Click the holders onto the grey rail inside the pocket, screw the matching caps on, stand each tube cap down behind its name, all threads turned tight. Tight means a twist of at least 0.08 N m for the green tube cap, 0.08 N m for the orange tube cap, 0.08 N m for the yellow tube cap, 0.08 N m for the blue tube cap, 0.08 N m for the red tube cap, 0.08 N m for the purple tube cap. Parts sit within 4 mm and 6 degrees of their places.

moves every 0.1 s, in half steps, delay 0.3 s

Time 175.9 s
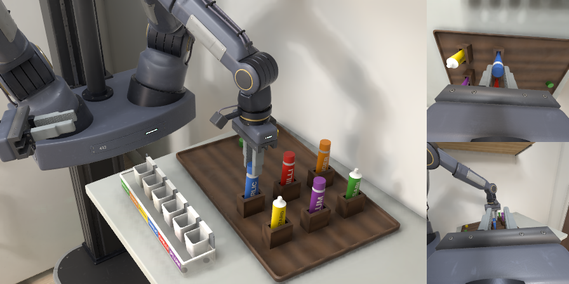C533 R436616446598485514514500401025e386556474 L520664471500600500467500594025e468567516

L501498503502620501500e537488516
L498498503500618500500
L500500504500616500500
L500500504500618500500
L501500503500618500500
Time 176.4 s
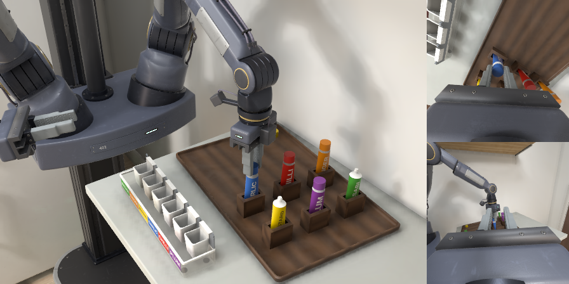C533 R436616446598485514514500401025e386556474 L520664471500600500568500574025e479562522

L501498503500618500500
L501498503500616500500e534500514
L501498503500616500500
L498500503500616500500
L499500502500618500500
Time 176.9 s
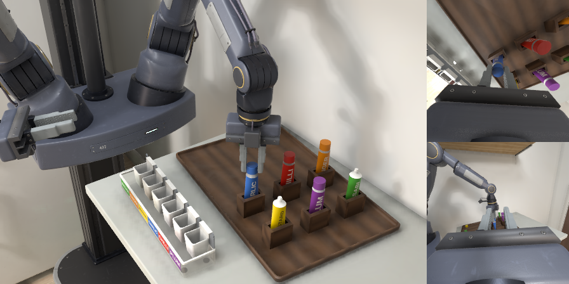C533 R436616446598485514514500401025e386555474 L520664471500600500597500474025e491559528

L501500503500616500500
L501498503500618500500
L500498504500616500500e530508512
L501500503500616500500
L501500503502616501500
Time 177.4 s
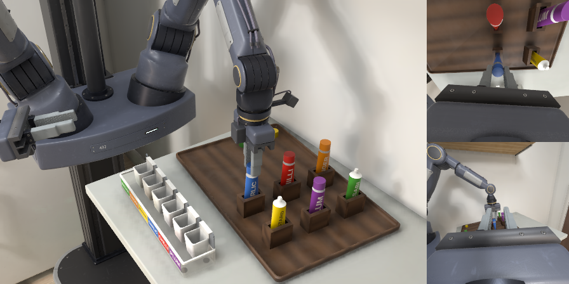C533 R436616446598485514514500401025e386555474 L520665471500600500523500403025e500560532

L501500503502608501500
L501500503500596500500
L498498503500570500500
L499498502500532500500
L499498502
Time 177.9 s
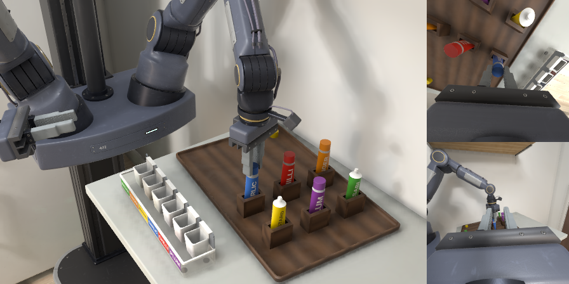C533 R436616446598485514514500401025e386555474 L520665471500600500428500431025e509562536

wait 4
L499498502
hold
hold
L499498502500500500510
L499498502500500500507
hold
hold
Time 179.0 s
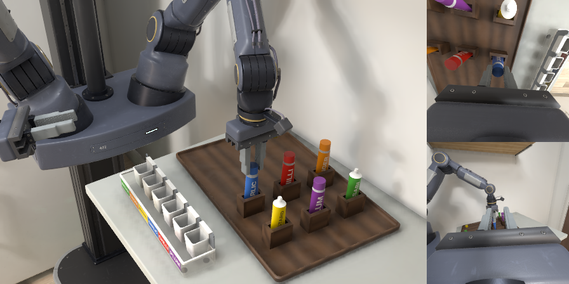C533 R436616446598485514514500401025e386555474 L520665471500600500414500448025e512563537

L499500502500482500500
L499500502500448500500e480494490
L499498502500416500500
L499498502500398500500
L501498503500388500500
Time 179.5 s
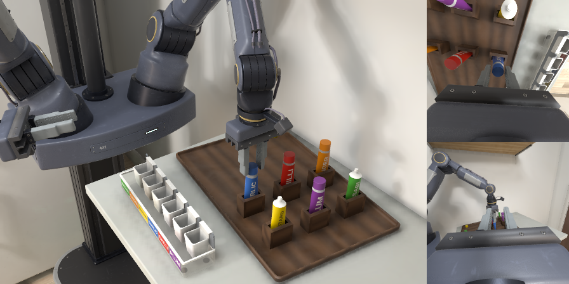C533 R436616446598485514514500401025e386555474 L520665471500600500417500444032e511563536

L501498503500382500500
L501498503500384500500
L498498503500382500500e460494481
L499498502501382498500
L499498502501382498500
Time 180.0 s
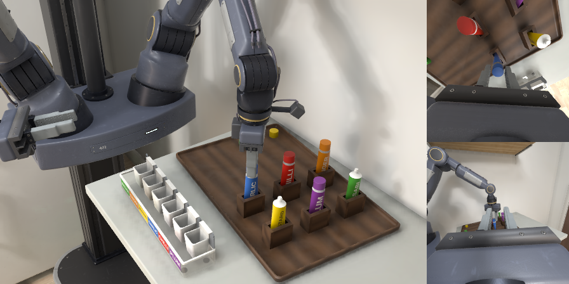C533 R436616446598485514514500401025e386556474 L520664471500600500505500400032e502561533

L501500503500384500500
L501500503500382500500
L501498503500382500500e459502479
L500498504500384500500
L500500504500384500500
